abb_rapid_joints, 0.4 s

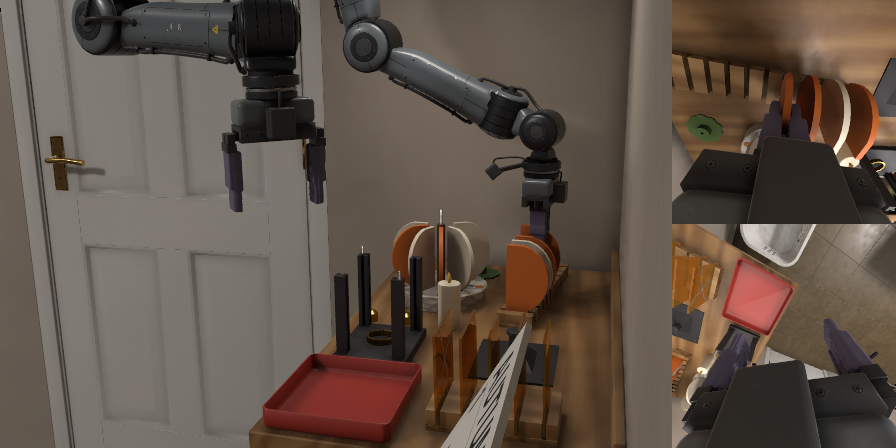R joints -39 -8 13 131 50 -93 -12, 160 -350 1120, 0 0 -100, -78 -62 0, 94. L joints 9 2 -6 61 -7 -69 4, 445 217 931, 0 0 -100, -14 -99 0, 12. Torso joints 785. Base. Camera 542 -1247 1310, -31 92 -23, 95 31 -3
T_ROB_R: MoveAbsJ [-39.1,-7.7,12.5,131.5,49.5,-92.5,-12.5], vmax, fine, tool0;
T_ROB_R: g_MoveTo 94.0;
T_ROB_L: MoveAbsJ [8.5,1.6,-6.1,61.0,-6.8,-69.2,4.1], vmax, fine, tool0;
T_ROB_L: g_MoveTo 11.6;
Set_torso [784.9];
Set_base [0.0,0.0,0.0];

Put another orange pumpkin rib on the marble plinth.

T_ROB_R: MoveAbsJ [-39.1,-7.8,12.6,131.4,49.6,-92.4,-12.6], vmax, fine, tool0;
T_ROB_L: MoveAbsJ [2.8,0.3,-2.9,84.5,-9.4,-87.2,4.3], vmax, fine, tool0;
T_ROB_L: g_MoveTo 0.0;
